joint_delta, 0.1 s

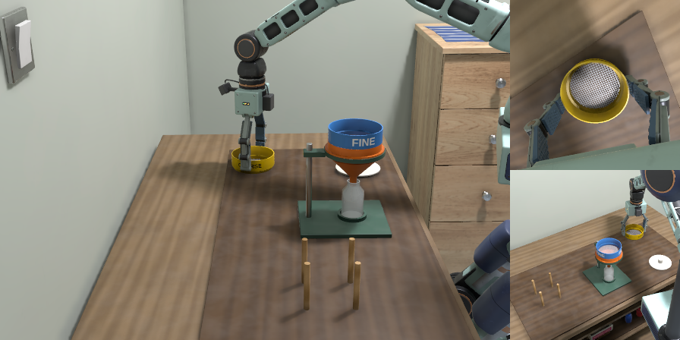R joints 2 60 -2 64 3 56 -4, 668 -31 34, 0 1 -100, 0 -100 -1, 106. Torso joints 337. Base. Camera 178 1444 637, 29 -88 -38, -95 -31 -2

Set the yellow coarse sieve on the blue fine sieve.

R496470500525500505504495 B500500500
